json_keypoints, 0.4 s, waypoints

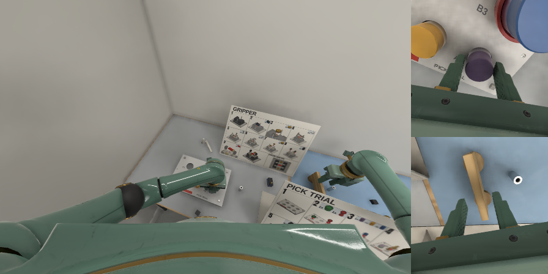R 318 -571 94, 1 1 -100, -22 -98 -2, 40. L 301 -32 46, -1 1 -100, -7 -100 -1, 45. Base. Head 0 53. Camera 97 0 737, 60 0 -80, 0 -100 0
{"right": {"points": [316.8, -572.3, 213.9, 324.5, -541.5, 94.3, 311.3, -599.8, 93.4]}, "left": {"points": [301.9, -32.6, 165.7, 299.0, -64.0, 45.5, 303.4, 0.9, 46.0]}, "base": [0.0, 0.0, 0.000], "head": [0.002, 0.926]}

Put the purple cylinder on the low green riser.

{"right": {"points": [316.7, -572.4, 213.9, 324.5, -541.5, 94.4, 311.4, -599.8, 93.4]}, "left": {"points": [302.2, -31.8, 173.2, 300.0, -54.1, 53.0, 303.2, -7.6, 53.4]}, "base": [0.1, 0.1, 0.000], "head": [0.003, 0.925]}
